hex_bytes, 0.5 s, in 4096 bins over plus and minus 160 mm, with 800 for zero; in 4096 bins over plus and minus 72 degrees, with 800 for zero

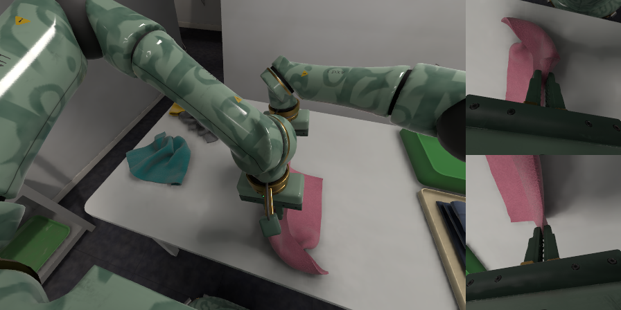R 154 392 346, 25 97 -9, -92 26 30, 4. L 93 385 159, 25 96 -8, -92 26 30, 8. Base. Head 18 50. Camera 514, 0 77 64, 100 0 0

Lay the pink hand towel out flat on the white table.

801B0095C751802804FFF80AB00959744801803F26800800800800800
